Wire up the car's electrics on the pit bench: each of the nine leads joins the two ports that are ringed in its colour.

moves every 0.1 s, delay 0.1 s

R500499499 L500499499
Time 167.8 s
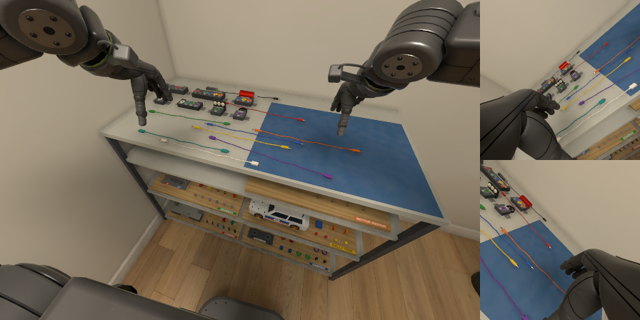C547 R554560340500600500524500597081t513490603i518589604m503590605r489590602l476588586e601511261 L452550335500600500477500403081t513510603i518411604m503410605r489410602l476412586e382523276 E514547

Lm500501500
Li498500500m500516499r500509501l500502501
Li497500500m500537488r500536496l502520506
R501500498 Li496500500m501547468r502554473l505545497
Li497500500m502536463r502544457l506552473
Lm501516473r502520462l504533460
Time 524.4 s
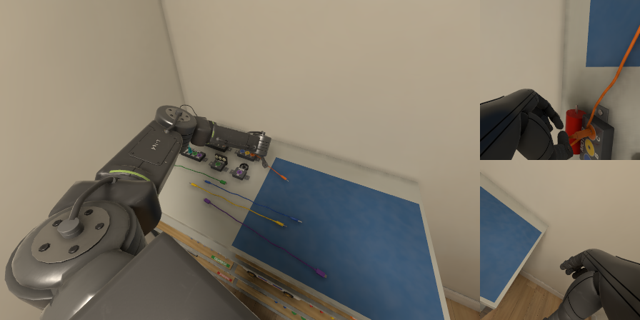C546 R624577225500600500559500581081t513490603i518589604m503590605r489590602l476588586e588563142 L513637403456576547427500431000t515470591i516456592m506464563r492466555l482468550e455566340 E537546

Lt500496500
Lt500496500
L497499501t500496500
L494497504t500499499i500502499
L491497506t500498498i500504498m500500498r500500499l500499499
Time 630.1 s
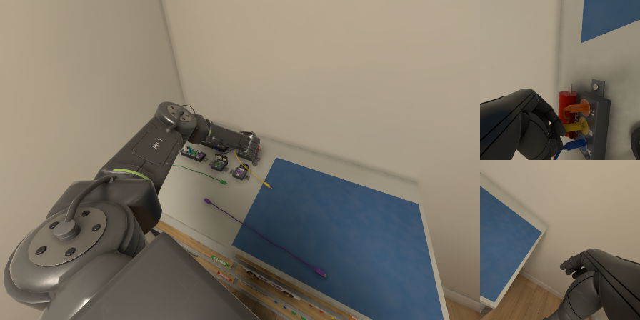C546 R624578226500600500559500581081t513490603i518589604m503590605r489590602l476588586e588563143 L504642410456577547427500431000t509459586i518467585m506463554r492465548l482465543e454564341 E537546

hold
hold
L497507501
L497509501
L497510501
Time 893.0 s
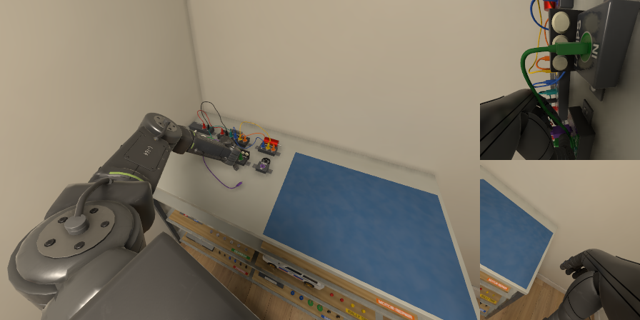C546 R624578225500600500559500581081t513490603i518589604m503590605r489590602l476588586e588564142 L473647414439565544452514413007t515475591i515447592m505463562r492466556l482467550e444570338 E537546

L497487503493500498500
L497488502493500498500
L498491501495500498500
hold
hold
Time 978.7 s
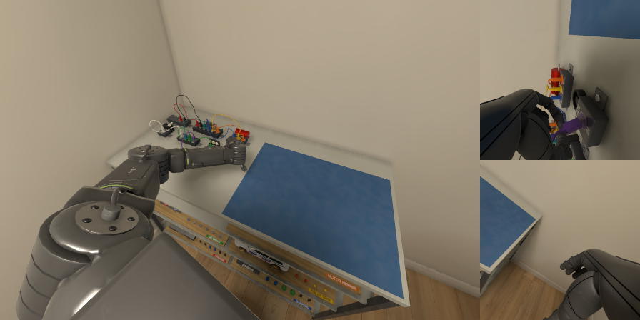C546 R624578226500600500559500581081t513490603i518589604m503590605r489590602l476588586e588563142 L482643407442570541453512413002t513472591i518452592m506464555r492467550l482467546e436587330 E537546

hold
hold
L500503500t504483490i500516489m500499499r500499499l500499499
L501502500498500501500t505480487i501519486r500499499
L502502500497500502500t506479487r500499499
L503501501496500502500t506479487r500499499l500499499
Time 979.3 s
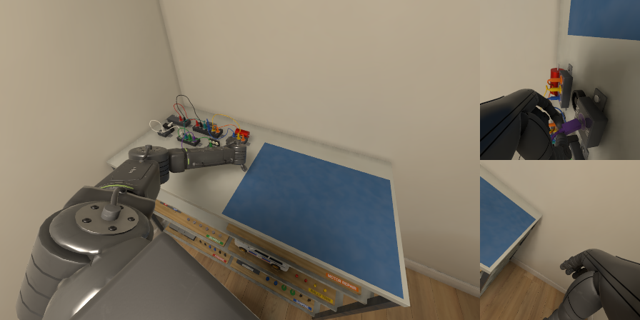C546 R624578226500600500559500581081t513490603i518589604m503590605r489590602l476588586e588563142 L482643407441570540453510413002t513472591i516452592m506463553r492466549l482466544e437587331 E537546

L504502501496501502500
L505502501496501502500
hold
L502503500r500499499l500499499
L500504500
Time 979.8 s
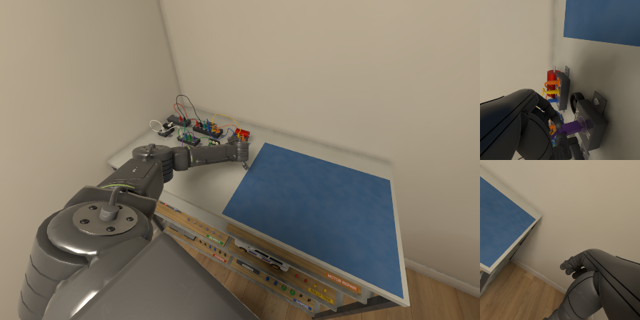C546 R624578226500600500559500581081t513490603i518589604m503590605r489590602l476588586e588563142 L483643407440571537452505413002t512472591i516452592m506463553r492465547l482465543e439587332 E537546

hold
hold
L499505500500498499500t507477484i505520484r499499500
L500506500500497500500t507476484i505521484
L500507500500496500500
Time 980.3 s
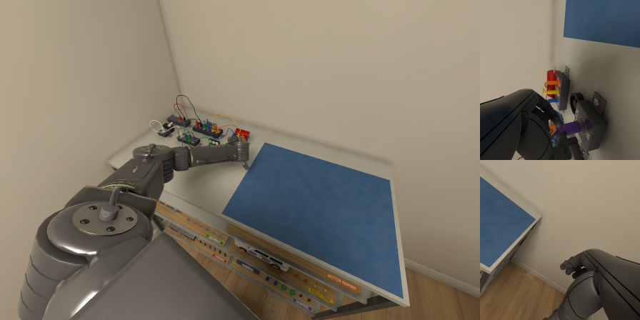C546 R624578226500600500559500581081t513490603i518589604m503590605r489590602l476588586e588564143 L483643407439571537453505412002t512472591i515452592m506463553r491464547l481465542e439587332 E537546

L500508501500496500500t507476483
L500509501
L499509501
L499508501
Lt505476483i505521483
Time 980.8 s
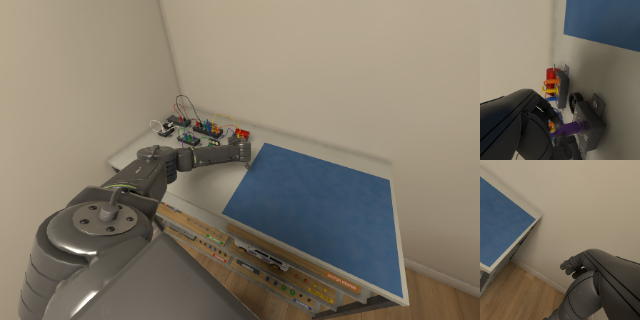C546 R624578226500600500559500581081t513490603i518589604m503590605r489590602l476588586e588564143 L484644407438571535456506410002t513472591i515452592m506463553r491464547l481465542e441588332 E537546

hold
hold
hold
L498508501499499500500
L498509501t507475483i506522482
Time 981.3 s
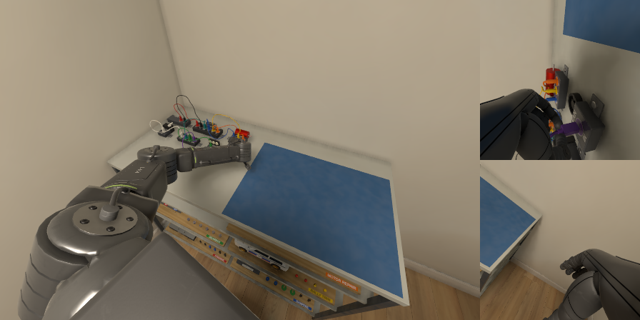C546 R624578226500600500559500581081t513490603i518589604m503590605r489590602l476588586e588564143 L484644407438571534457506410002t512472591i515452592m506463553r491464547l481465542e441588332 E537546

L498510501499498500500
L498511502
L498511502
hold
L499508499500500500500
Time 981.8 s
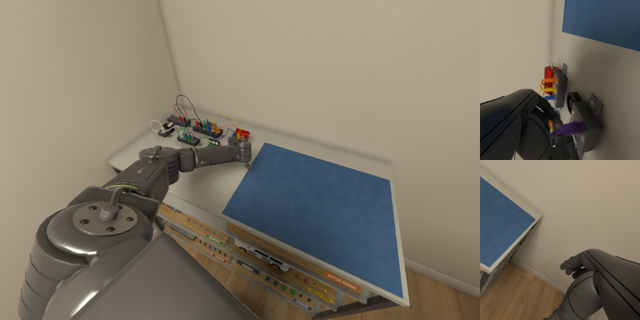C546 R624578226500600500559500581081t513490603i518589604m503590605r489590602l476588586e588563143 L484645407438571533458505409002t510472591i515452592m506463553r491464547l481465542e443589332 E537546

hold
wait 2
L499503500t504486493i503513492
L499500500500500500500t501500500i500501500
L499499500t500501500i500499500
L500499499t500502500i500498500
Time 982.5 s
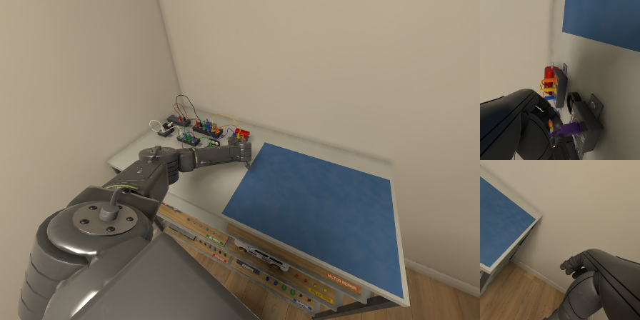C546 R624578226500600500559500581081t513490603i518589604m503590605r489590602l476588586e588563142 L483645407438571533458505409003t510473591i515452592m506463553r491464547l481465542e442588331 E537546

L500498498t500502500i499497500e500496502
L501496498t501503500i500497500
Lt502507500i499493500m500501503r500502502l500501503
Lt503504500m500501506r500501502l500501502
Lt503502500m500501506r500502505l501502505
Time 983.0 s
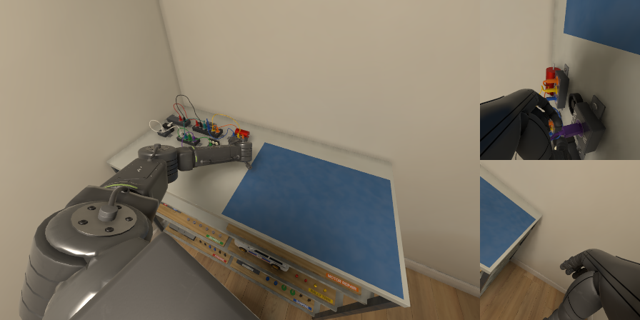C546 R624577225500600500559500581081t513490603i518589604m503590605r489590602l476588586e588564142 L484644406438571533458506409012t512479591i514444592m506464557r491465549l481466544e442587331 E537546

Lt502499500i500499499m500500505r500500504l501501502
Lm499500504r500500503l501501504
Lt501499500r500500502l500501503
L502496498
L505490496r500500502
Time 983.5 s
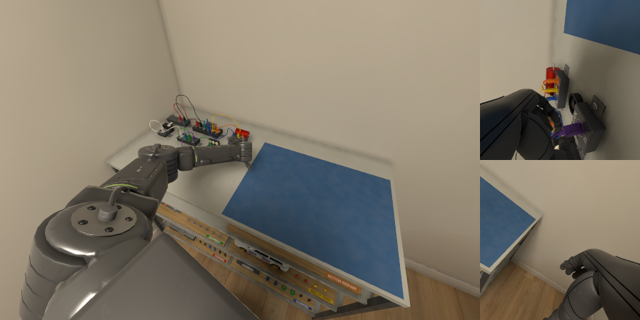C546 R624578225500600500559500581081t513490603i518589604m503590605r489590602l476588586e588564142 L484644406438571533458506409011t514478591i514444591m505464562r491466553l482467549e442587331 E537546

L509485494l501500501
L511481493
L511480493r500501501
L511480494
L511481494
